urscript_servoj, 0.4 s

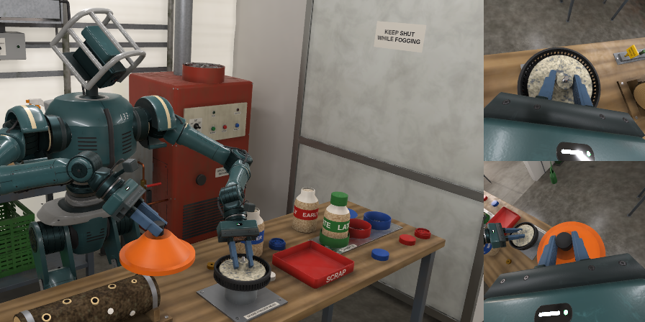R joints 81 44 -70 91 -100 51 4, 628 -126 309, 60 54 -60, 67 -74 1, 28. L joints 53 47 -65 99 -138 47 33, 593 171 110, 67 -30 -68, -40 -92 2, 32. Torso joints 435. Base. Camera 1520 -683 797, -71 63 -30, 65 76 6
servoj([1.4171, 0.7661, -1.2145, 1.5908, -1.7397, 0.8905, 0.0634]) # right
rq_move(190) # right
servoj([0.9182, 0.8116, -1.1382, 1.7268, -2.4017, 0.8215, 0.5693]) # left
rq_move(181) # left
set_torso([0.435])
set_base([0.000, 0.000, 0.0000])

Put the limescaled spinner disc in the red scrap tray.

servoj([1.4173, 0.7671, -1.2141, 1.5926, -1.7401, 0.8903, 0.0643]) # right
rq_move(255) # right
servoj([0.9227, 0.8143, -1.1366, 1.7344, -2.4012, 0.8312, 0.5689]) # left
rq_move(253) # left
